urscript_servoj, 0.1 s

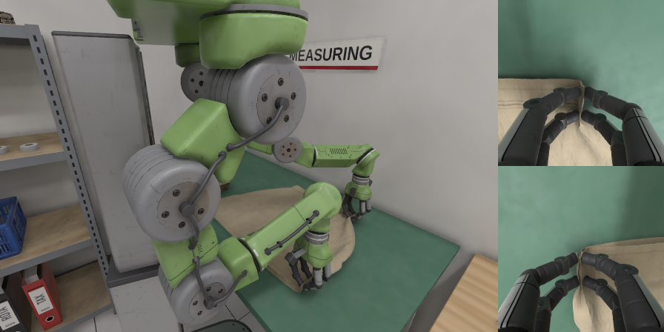R joints -15 -51 45 110 133 132 40, 269 -142 41, 0 2 -100, -28 96 2, 0, tips 18 -9 144, 18 7 144, -18 8 144, -18 -8 145. L joints -12 35 22 30 148 105 -95, 630 76 22, 0 -1 -100, 28 -96 1, 0, tips 18 9 144, 18 -7 144, -18 -8 144, -18 7 144. Torso joints 740. Base. Camera -43 -519 566, 33 86 -39, 94 -35 1
servoj([-0.2604, -0.8844, 0.7926, 1.9236, 2.3173, 2.3081, 0.7058]) # right
rq_move(255) # right
set_thumb([0.018, -0.009, 0.144]) # right
set_index([0.018, 0.007, 0.144]) # right
set_middle([-0.018, 0.008, 0.144]) # right
set_ring([-0.018, -0.008, 0.145]) # right
servoj([-0.2115, 0.6118, 0.3791, 0.5295, 2.5782, 1.8293, -1.6499]) # left
rq_move(254) # left
set_thumb([0.018, 0.009, 0.144]) # left
set_index([0.018, -0.007, 0.144]) # left
set_middle([-0.018, -0.008, 0.144]) # left
set_ring([-0.018, 0.007, 0.144]) # left
set_torso([0.740])
set_base([0.000, 0.000, 0.0000])

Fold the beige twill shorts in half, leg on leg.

servoj([-0.2892, -0.9093, 0.8470, 1.9411, 2.2897, 2.3889, 0.6878]) # right
set_thumb([0.018, 0.018, 0.127]) # right
set_index([0.018, -0.030, 0.116]) # right
set_middle([-0.018, -0.030, 0.117]) # right
set_ring([-0.018, 0.031, 0.116]) # right
servoj([-0.2096, 0.5975, 0.4029, 0.5353, 2.5592, 1.8550, -1.6642]) # left
rq_move(255) # left
set_thumb([0.018, -0.017, 0.128]) # left
set_index([0.018, 0.030, 0.117]) # left
set_middle([-0.018, 0.029, 0.117]) # left
set_ring([-0.018, -0.030, 0.116]) # left
set_base([0.000, 0.000, -0.0001])
